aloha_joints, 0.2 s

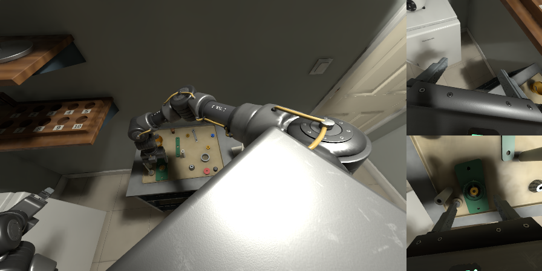R joints 72 3 -109 65 -64 -7 5, 531 -71 97, 0 0 -100, -53 -85 1, 81. L joints 12 1 11 135 -27 -102 30, 513 325 337, 69 21 -70, 29 -96 0, 110. Torso joints 946. Base. Head -41 54. Camera 106 -46 812, 45 -39 -81, -65 -76 0
[0.204, 0.017, 0.190, 2.360, -0.469, -1.785, 0.517, 1.00, 1.265, 0.059, -1.911, 1.128, -1.125, -0.126, 0.080, 0.74, 0.946, 0.000, 0.000, 0.000, -0.708, 0.939]

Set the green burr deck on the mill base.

[0.204, 0.017, 0.190, 2.360, -0.470, -1.785, 0.518, 1.00, 1.238, 0.046, -1.924, 1.081, -1.092, -0.128, 0.051, 0.77, 0.946, 0.000, 0.000, 0.000, -0.707, 0.938]
